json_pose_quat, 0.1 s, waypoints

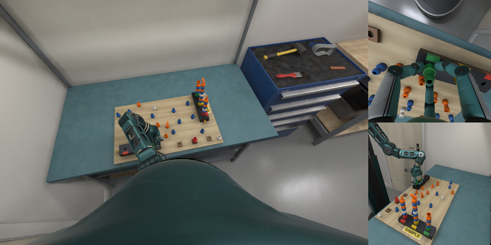R 461 150 60, 0 1 -100, 2 100 1, 26, tips 0 -21 152, 18 11 152, -18 11 153. Base. Camera 98 -3 869, 51 -3 -86, -5 -100 0
{"arm": {"position": [0.461, 0.150, 0.060], "rotation": [0.002, -0.012, -1.000, -0.003], "gripper": 0.026, "thumb": [0.000, -0.021, 0.152], "index": [0.018, 0.011, 0.152], "middle": [-0.018, 0.011, 0.153]}, "base": [0.000, 0.000, 0.000]}

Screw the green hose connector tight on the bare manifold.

{"arm": {"position": [0.460, 0.150, 0.060], "rotation": [0.003, 0.230, -0.973, -0.002], "gripper": 0.029, "thumb": [0.000, -0.023, 0.151], "index": [0.020, 0.012, 0.151], "middle": [-0.019, 0.012, 0.152]}}
